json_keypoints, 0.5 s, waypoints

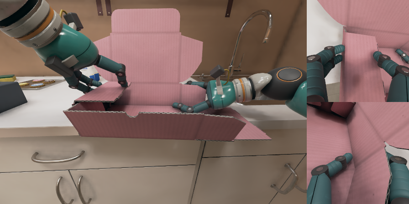R 524 -97 933, 42 85 -32, 86 -25 45, 27, tips 0 -20 145, 12 24 147, -12 26 147. L 485 97 995, 68 -25 -69, -17 -97 19, 59, tips 0 40 145, 12 -34 146, -12 -38 147. Base. Head -3 24. Camera 200 -4 1070, 92 -4 -40, -5 -100 0
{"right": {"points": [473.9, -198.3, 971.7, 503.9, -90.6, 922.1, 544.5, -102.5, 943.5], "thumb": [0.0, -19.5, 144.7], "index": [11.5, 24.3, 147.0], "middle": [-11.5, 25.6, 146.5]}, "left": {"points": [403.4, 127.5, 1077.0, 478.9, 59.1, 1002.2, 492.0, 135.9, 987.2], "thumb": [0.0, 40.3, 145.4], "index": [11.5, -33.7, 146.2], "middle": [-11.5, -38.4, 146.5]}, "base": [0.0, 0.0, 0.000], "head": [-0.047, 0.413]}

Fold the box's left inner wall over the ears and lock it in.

{"right": {"points": [473.4, -198.4, 960.2, 503.2, -90.5, 910.7, 544.6, -102.7, 932.7], "thumb": [0.0, -21.7, 145.4], "index": [11.5, 21.9, 146.4], "middle": [-11.5, 25.3, 146.4]}, "left": {"points": [403.7, 131.4, 1084.4, 477.3, 62.4, 1007.5, 489.4, 142.1, 991.5], "thumb": [0.0, 42.6, 145.5], "index": [11.5, -35.7, 146.3], "middle": [-11.5, -40.5, 146.6]}, "base": [0.2, -0.1, 0.000]}
